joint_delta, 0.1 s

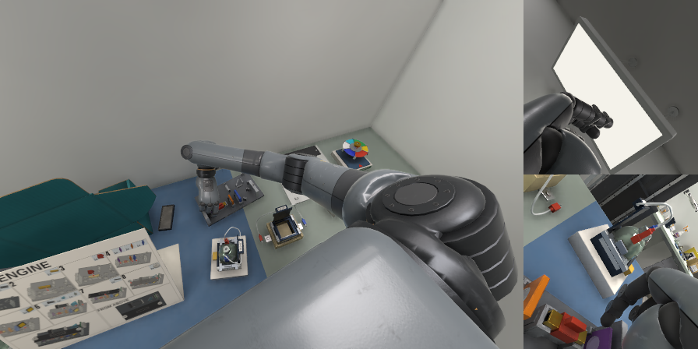R joints 46 19 -49 62 90 -96 -134, 492 -28 907, -1 33 -94, -98 20 8, 19, tips 16 21 123, 26 71 125, 6 44 67, -13 41 59. L joints 26 32 40 135 -141 19 -77, 368 298 1714, 26 -60 76, -39 -78 -48, 96, tips 17 13 122, 29 -106 123, 6 -107 125, -18 -107 121. Torso joints 830. Base. Head -30 54. Camera 114 -36 1575, 51 -29 -81, -50 -87 0

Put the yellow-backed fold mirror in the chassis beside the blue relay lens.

R500500501501500499501501t501499500i500500500m500500506r500499506 B500500500
